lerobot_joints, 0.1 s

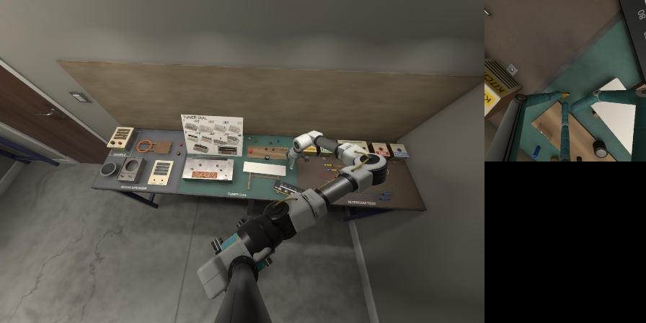R joints 44 107 -78 97 -87 52 103, 279 -645 36, 5 -11 -99, 37 93 -8, 19, tips 0 -15 200, 14 8 146, -14 8 200. Torso joints 437. Base. Head -35 62. Camera 31 -49 1081, 38 -26 -89, -57 -82 -1
{"j1.pos": 43.9, "j2.pos": 107.2, "j3.pos": -78.1, "j4.pos": 96.7, "j5.pos": -86.8, "j6.pos": 52.2, "j7.pos": 103.5, "grip.pos": 11, "thumb_x.pos": 0.0, "thumb_y.pos": -15.1, "thumb_z.pos": 199.8, "index_x.pos": 14.0, "index_y.pos": 8.2, "index_z.pos": 145.8, "middle_x.pos": -13.8, "middle_y.pos": 7.7, "middle_z.pos": 199.9, "t1.pos": 436.7, "forward.pos": 0.0, "left.pos": 0.0, "turn_left.pos": 0.0, "pan.pos": -34.7, "tilt.pos": 62.1}

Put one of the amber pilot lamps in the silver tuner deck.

{"j1.pos": 45.6, "j2.pos": 106.5, "j3.pos": -78.3, "j4.pos": 91.1, "j5.pos": -77.3, "j6.pos": 57.5, "j7.pos": 63.8, "grip.pos": 11, "thumb_x.pos": 0.0, "thumb_y.pos": -15.1, "thumb_z.pos": 199.8, "index_x.pos": 14.3, "index_y.pos": 8.4, "index_z.pos": 146.4, "middle_x.pos": -13.8, "middle_y.pos": 7.5, "middle_z.pos": 199.9, "t1.pos": 436.7, "forward.pos": 0.0, "left.pos": 0.0, "turn_left.pos": 0.0, "pan.pos": -34.6, "tilt.pos": 62.2}
